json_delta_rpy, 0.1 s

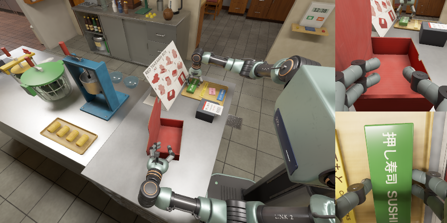R 454 -576 37, 0 0 -100, 98 -22 0, 51, tips 0 -34 145, 12 35 146, -12 34 146. L 549 4 117, -1 -95 -31, -100 1 0, 30, tips 0 25 146, 12 -23 146, -12 -22 147. Base. Camera 451 344 796, 14 -63 -76, -98 -20 -1

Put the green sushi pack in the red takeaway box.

{"right": {"position": {"x": 0.7, "y": 0.0, "z": 18.6}, "grip": 0.29}}
